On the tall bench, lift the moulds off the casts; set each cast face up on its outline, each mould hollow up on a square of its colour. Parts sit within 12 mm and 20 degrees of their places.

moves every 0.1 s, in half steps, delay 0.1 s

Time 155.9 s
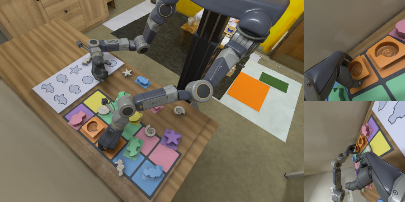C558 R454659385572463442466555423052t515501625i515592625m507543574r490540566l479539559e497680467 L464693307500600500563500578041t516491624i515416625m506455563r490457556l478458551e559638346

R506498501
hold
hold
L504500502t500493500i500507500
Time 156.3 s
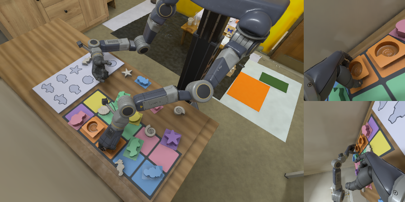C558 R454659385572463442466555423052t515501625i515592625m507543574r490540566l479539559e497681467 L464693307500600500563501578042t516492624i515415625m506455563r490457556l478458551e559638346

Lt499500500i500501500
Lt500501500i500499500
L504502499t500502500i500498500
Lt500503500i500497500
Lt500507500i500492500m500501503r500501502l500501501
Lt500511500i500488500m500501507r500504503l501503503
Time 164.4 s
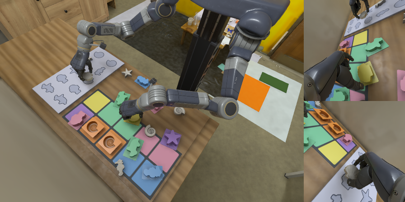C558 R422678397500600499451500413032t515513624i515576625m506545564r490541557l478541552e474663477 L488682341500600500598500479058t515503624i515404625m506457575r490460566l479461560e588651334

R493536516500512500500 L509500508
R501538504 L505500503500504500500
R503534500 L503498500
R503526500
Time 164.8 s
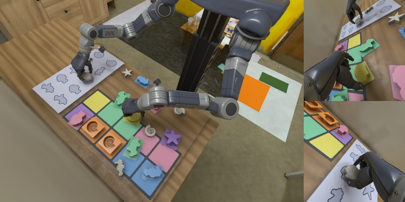C558 R420686400500600499445500416032t515513624i515576625m506545564r490541557l478541552e478667478 L489682343500600500596500471058t515503624i515404625m506457575r490460566l479461560e588651335

R503514500
R504508502
hold
hold
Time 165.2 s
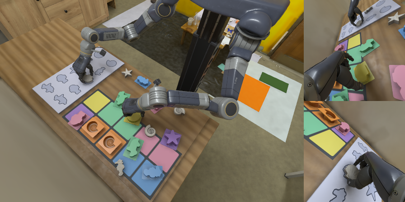C558 R420690400500600500445500416032t515513624i515576625m506545564r490541557l478541552e480668478 L489682343500600500596500471058t515503624i515404625m506457575r490460566l479461560e588651335

hold
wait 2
R502496499
hold
hold
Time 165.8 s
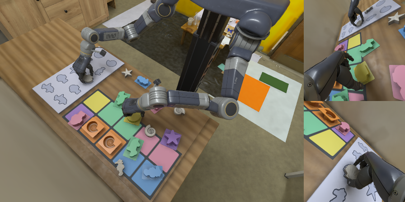C558 R420689400500600500445500416032t515513624i515576625m506545564r490541557l478541552e479668477 L489682342500600500596500471058t515503624i515404625m506457575r490460566l479461560e588651335

hold
R501500502t500504500i501496500
Rt500501500i500499500
R503500500t500498500i500501500
Rt500497500i500503500
Rt500496500i500504500
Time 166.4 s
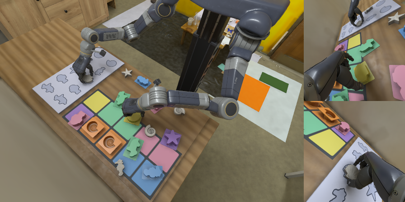C558 R420690400500600500445500416034t515512624i515577626m506545564r490541557l478541552e479668477 L489682343500600500596500471058t515503624i515404625m506457575r490460566l479461560e588651335

Rt500493500i500509500m500499502r500500502l500500502
Rt500496500i500508500m500499505r501498503l500499504
Rm500500506r500499506
Rm500500506l501498505 L503500500
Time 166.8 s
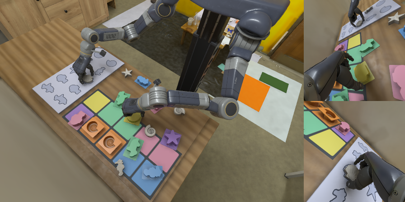C558 R420690400500600500445500416044t515506624i515586626m506543568r490540560l478541555e479668477 L489682343500600500596500471058t515503624i515404625m506457575r490460566l479461560e588651335

Rm500500505r500501503l501499503 L504510502
Rr500500502l501499503 L503524503501498502500
Rr500500502 L503536503
L503540500
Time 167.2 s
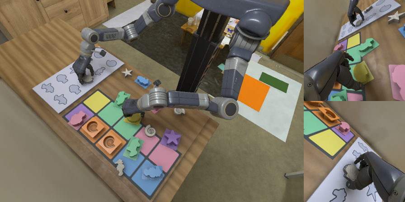C558 R420690400500600500445500416044t515506624i515587626m506544574r490540565l479539559e479668477 L489685343500600501596500472058t515503624i515404625m506457575r490460566l479461560e589653336

Rr500500501 L503532500
L503522500t500496500i500505500
L503512500t500488500i500513500
L503506500t500488500i500513500
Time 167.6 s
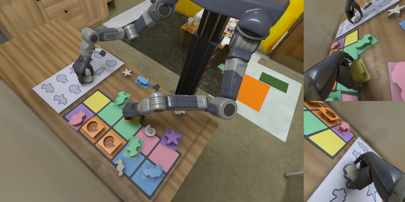C558 R420690400500600500445500416044t515506624i515587626m506544574r490540566l479539560e479668477 L489692343500600500596500472054t515500625i515407625m506457575r490460566l479461560e589656338

Lt500489500i500505500
Lt500498500i500503500m500500499l500500499
Lt501493500i501509500m500500497r500500498l500500498
Lt501488500i501516500r500500497l501500497
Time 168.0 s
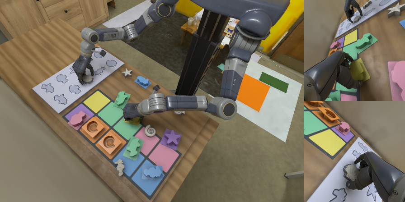C558 R420690400500600500445500416044t515506624i515587626m506544574r490540566l479539560e479668477 L489692343500600500596500472045t515494624i515413625m506457574r490460566l478461559e589656338

Lt500486500i501516500m500500497r500500497
Lt500484499i501516499m500500497r500500497l501499497
R503496500 L503498500m500500497r500500497
R503490500 L503490500m500500497r500500497l500500498
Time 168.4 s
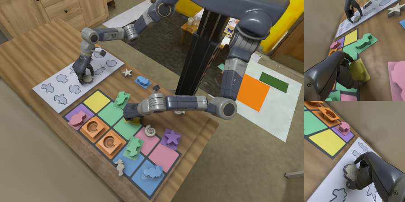C558 R420690400500600500445500416044t515506624i515587626m506544574r490540566l479539560e479668477 L489692343500600500596500472044t515494624i515415625m506457570r490460562l479460556e589656338

R503480500 L503480500m500500497r500500497l500500498
R503466500 L503464500
R506454501 L503452500m500500497r500499497l500499498e496476485
R512448493497502493500 L507444497505500506500e506482485
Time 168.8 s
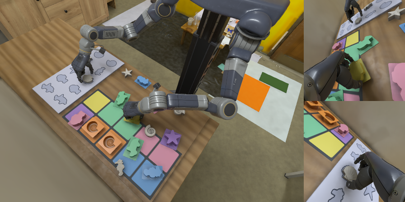C558 R420683400500600500445500416044t515506624i515587626m506544574r490540566l479539560e477666477 L489685343500600501596501472044t515494624i515415625m506456566r491460559l479460553e589653336

R522448480495506484500t500495500i500505500 L512444490513498513500m500500497l500499498e519498492
R536452465491508476500t500490500i500511500 L519448482520498522500m500499498r499499498e531514500
R548456454489510470500 L524454475524498527500
R557462443489510468500t500494500e480484470 L527458470524498527500
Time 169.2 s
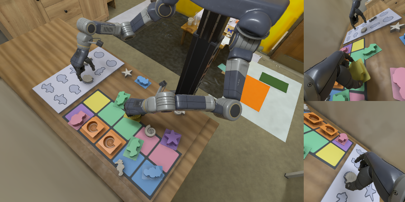C558 R427673393517598493441504419058t515498624i515597626m506544574r490540566l479539560e472662473 L492674340485598514595518475044t515494624i515415625m506456563r490459556l478459551e595655335

R565466437489510468500 L529462469524498527500m500499499r500498499l500499499
R568468435486510467500 L530464468525498528500
R568468435486510467500 L530466468527498527500
R569468436488510469500 L530466468526498525500
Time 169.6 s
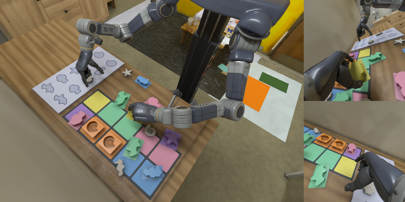C558 R442666378539590482437512423060t515495624i515598626m506544574r490540566l479539560e470661465 L497666333465588531589541482045t515494624i515415625m506455562r490457556l478458551e602661339

R568468435488512469500e500500462 L529466469524498527500
R568470435486512467500e503502462 L529466469524498527500
R569470436486510467500e507504461 L529466469524498527500
R569472436488510469500e509506460 L529466469525498528500
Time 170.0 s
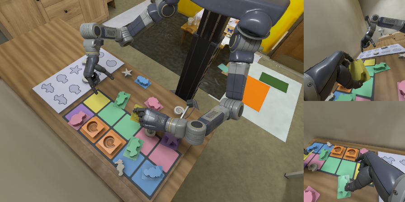C558 R458659363557576470435521427060t515495624i515598626m506544574r490540566l479539560e471661456 L502658326448572545579561493045t515494624i515415625m506455562r490457555l478458550e605666343

R569470436488510469500e511508460 L527466470527498527500
R569470436486510467500e516508459 L527468470526498525500
R571470435486512467500e517508461 L527466470524498527500
R571472435488512469500 L526466471524496527500
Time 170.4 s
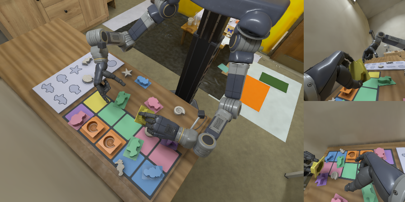C558 R473652348571557459435530430060t515495624i515598626m506544574r490540566l479539560e474663448 L507650320434550556565576508045t515494624i515415625m506455562r490457555l478458550e605668346

R569472436488510469500 L525468474524498527500
R569472436486510467500 L527468473525498528500
R569472436486512467500 L524468473525498528500
R569472436486512467500 L523472474524498527500
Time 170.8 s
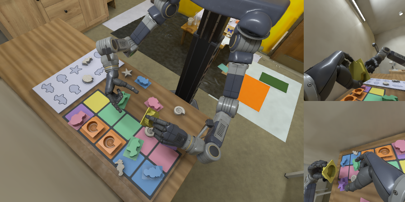C558 R489645333578535448438539432060t515495624i515598626m506544574r490540566l479539560e479666439 L513642313425524562547585524045t515494624i515415625m506455562r490457555l478458550e603670348

R571472438488510469500 L519476479524498527500
R564474443488510469500e524506470 L514482486520498522500
R555480450488510469500 L511488491517498517500
R541486464489510473500
